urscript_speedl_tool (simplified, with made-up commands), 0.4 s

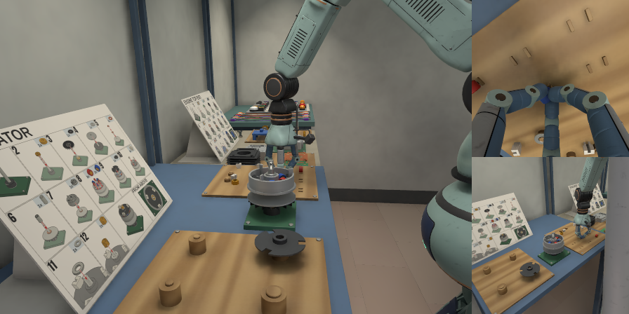R 119 319 920, 0 100 0, -94 0 -33, 5, tips 0 -12 146, 5 3 143, -10 8 146. Base. Camera 342, -1 27 96, 100 4 0

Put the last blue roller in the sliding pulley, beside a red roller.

speedl(in_tool([0.023, 0.022, -0.064, -0.04, -0.05, 0.31]), a=5)
rq_move(255)
set_thumb([0.000, -0.004, 0.003])
set_index([0.008, 0.004, 0.004])
set_middle([-0.009, 0.002, 0.005])
set_base([0.000, 0.000, 0.000])
